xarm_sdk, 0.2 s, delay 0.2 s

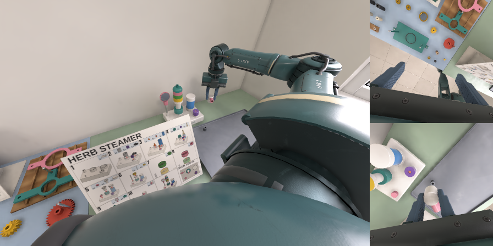R 396 -526 222, 1 0 -100, -78 -62 -1, 28. L 438 367 447, 0 0 -100, 0 -100 0, 110. Base. Head -43 46. Camera 89 -55 589, 51 -48 -72, -68 -73 0
right.set_servo_cartesian([396.3, -526.2, 222.4, -179.5, -0.5, -51.4])
right.set_gripper_position(218)
left.set_servo_cartesian([437.6, 367.1, 446.7, -180.0, 0.0, 0.1])
left.set_gripper_position(850)
base.move(0.0, 0.0, 0.0)
head.move(-42.9, 45.7)

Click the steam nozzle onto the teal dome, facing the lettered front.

right.set_servo_cartesian([479.0, -492.2, 267.6, -179.5, -0.2, -36.7])
right.set_gripper_position(156)
left.set_servo_cartesian([437.6, 367.2, 446.4, -180.0, 0.0, 0.1])
base.move(0.0, 0.1, 0.0)
